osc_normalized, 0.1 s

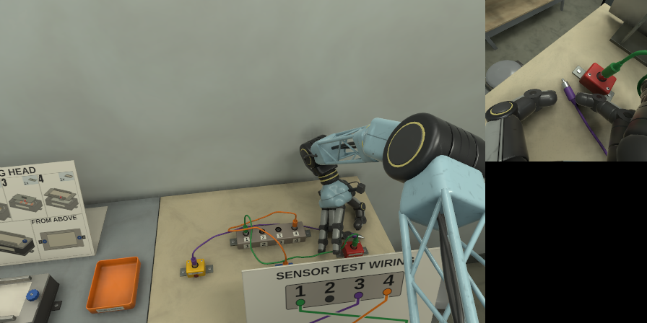R 717 -142 861, -60 -37 -71, -64 76 14, 29, tips 0 -27 158, 30 124 156, 0 25 160, -30 122 159. Base. Camera 169 183 1719, 72 1 -69, -3 -100 -4

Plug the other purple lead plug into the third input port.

[0.000, -0.004, -0.003, 0.000, 0.000, 0.000, 0.79, 0.000, 0.013, -0.006, 0.000, -0.011, 0.012, 0.000, -0.027, -0.010, 0.000, -0.018, 0.014, 0.000, 0.000, 0.000]
